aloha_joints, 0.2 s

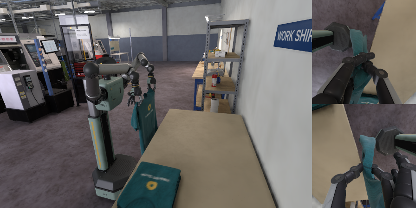R joints 151 36 -120 120 -75 43 -3, 428 -186 337, 4 -1 -100, -98 17 -4, 0, tips 0 -8 143, 23 78 145, 0 5 144, -23 78 145. L joints 150 37 -119 120 -76 43 -3, 427 188 334, 4 1 -100, 98 18 4, 0, tips 0 -9 139, 23 15 139, 0 -19 153, -23 13 140. Torso joints 683. Base. Camera 950 -1316 822, -29 89 -36, 95 30 -3
[2.626, 0.642, -2.084, 2.096, -1.329, 0.749, -0.060, 0.00, 0.000, -0.009, 0.139, 0.023, 0.015, 0.139, 0.000, -0.019, 0.153, -0.023, 0.013, 0.140, 2.644, 0.629, -2.100, 2.091, -1.310, 0.758, -0.057, 0.00, 0.000, -0.008, 0.143, 0.023, 0.078, 0.145, 0.000, 0.005, 0.144, -0.023, 0.078, 0.145, 0.683, 0.000, 0.000, 0.000]

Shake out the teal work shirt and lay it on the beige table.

[2.626, 0.642, -2.084, 2.096, -1.329, 0.749, -0.060, 0.00, 0.000, -0.025, 0.127, 0.023, 0.015, 0.138, 0.000, 0.018, 0.136, -0.023, 0.014, 0.138, 2.643, 0.627, -2.101, 2.089, -1.310, 0.759, -0.058, 0.00, 0.000, 0.017, 0.127, 0.023, 0.078, 0.145, 0.000, -0.032, 0.116, -0.023, 0.077, 0.146, 0.683, 0.000, 0.000, 0.000]
